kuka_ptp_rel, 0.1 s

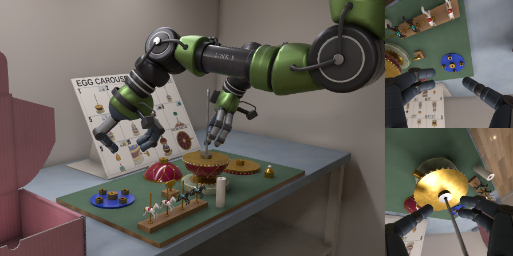R joints -27 3 86 -18 -61 -98, 512 24 126, 7 48 -88, -75 60 26, 44, tips 0 -36 132, 12 27 133, -12 23 131. L joints 6 -4 99 -26 -63 -106, 534 283 157, 30 -19 -94, 39 92 -6, 45, tips 0 32 129, 12 -30 131, -12 -30 131. Torso joints 814. Base. Camera -169 923 422, 62 -75 -22, -77 -64 3

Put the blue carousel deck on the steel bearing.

R: PTP_REL {A1 1.32, A2 -1.82, A3 2.32, A4 -1.71, A5 -0.53, A6 -0.14}
R: GRIP(30.1)
L: PTP_REL {A1 0.53, A2 2.42, A3 -4.77, A4 3.37, A5 3.37, A6 -4.03}
L: GRIP(45.3)
